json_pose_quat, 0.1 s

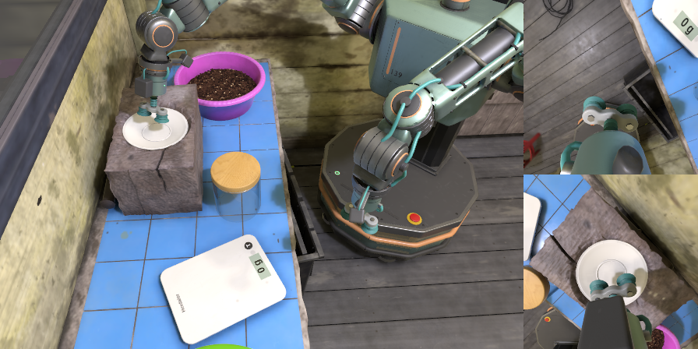R 716 -370 744, 34 5 -94, 26 -96 4, 40. L 604 121 678, 0 0 -100, 0 -100 0, 40. Camera 1067 274 1322, -50 -44 -75, -66 75 0
{"right": {"position": [0.716, -0.370, 0.744], "rotation": [0.002, -0.976, -0.133, -0.173], "gripper": 0.040}, "left": {"position": [0.604, 0.121, 0.678], "rotation": [0.000, 1.000, 0.000, 0.000], "gripper": 0.040}}

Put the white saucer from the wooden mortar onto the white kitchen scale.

{"right": {"position": [0.713, -0.371, 0.719], "rotation": [-0.002, -0.975, -0.134, -0.176]}, "left": {"position": [0.604, 0.120, 0.677]}}
